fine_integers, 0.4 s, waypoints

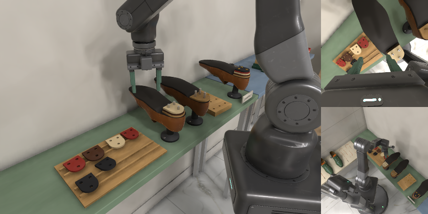R 430 -180 211, -1 0 -100, -96 -30 1, 69. Camera 305 464 519, 10 -86 -50, -99 -12 0
42993,-18002,21065,25248,-18625,-53,6916

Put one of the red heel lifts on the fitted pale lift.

48390,-17551,13622,20382,-23878,41,6916
